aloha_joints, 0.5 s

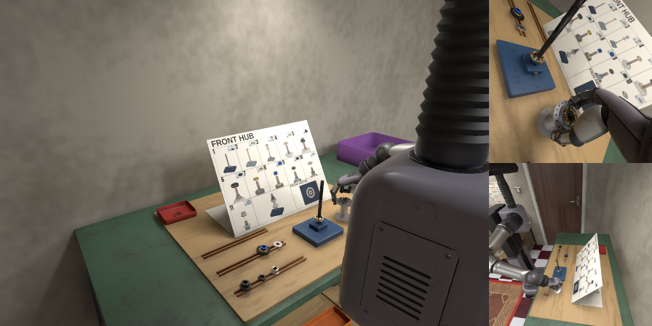R joints 110 106 54 90 -71 -43 -43, 381 -488 68, 0 0 -100, 96 28 0, 45, tips 13 10 105, 20 69 105, 5 66 106, -9 34 53. Torso joints 843. Base. Camera -14 341 549, 67 -65 -37, -70 -72 -1
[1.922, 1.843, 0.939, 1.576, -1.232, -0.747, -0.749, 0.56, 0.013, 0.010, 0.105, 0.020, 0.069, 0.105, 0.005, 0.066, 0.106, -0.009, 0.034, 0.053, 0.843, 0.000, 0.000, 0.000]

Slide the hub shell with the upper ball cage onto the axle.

[1.933, 1.867, 1.070, 1.617, -1.262, -0.903, -0.745, 0.32, 0.013, 0.018, 0.104, 0.019, 0.063, 0.105, 0.005, 0.061, 0.105, -0.009, 0.034, 0.049, 0.843, 0.000, 0.000, 0.000]
